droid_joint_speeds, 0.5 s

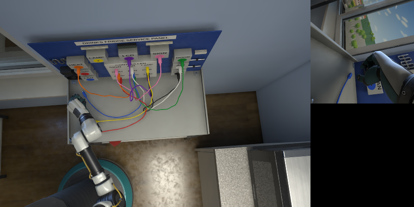R joints -5 20 105 28 -30 -49, 510 -318 66, 64 -29 -72, 68 64 35, 10, tips 15 29 125, 15 64 125, 7 43 74, -10 40 66, -22 39 59. Torso joints 440. Base. Camera 142 -557 1270, 16 -7 -98, -41 -91 0

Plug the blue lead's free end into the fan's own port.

[0.21, 0.31, -0.29, 1.07, -0.39, -1.58, 0.90, 0.000, 0.000, 0.000, 0.000, 0.000, 0.000, 0.000, 0.000, 0.000, 0.000, 0.000, 0.000, 0.000, 0.000, 0.000, 0.000, 0.000, 0.000, 0.000]
